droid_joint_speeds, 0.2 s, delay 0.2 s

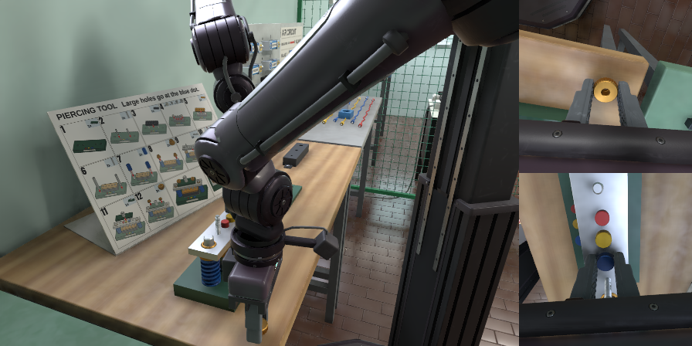R joints 81 12 -119 100 -61 -14 118, 350 -20 110, 0 0 -100, 85 -52 0, 19. L joints 63 42 -113 98 -51 -25 116, 349 182 27, 0 0 -100, 42 91 0, 27. Torso joints 889. Base. Camera 422 571 427, -17 -90 -39, -98 19 0

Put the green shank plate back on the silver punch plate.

[0.01, 0.01, 0.01, 0.02, -0.01, 0.01, 0.01, 0.69, 0.28, 0.28, 0.20, 0.16, -0.38, 0.20, 0.15, 1.00, 0.000, 0.000, 0.000, 0.00]
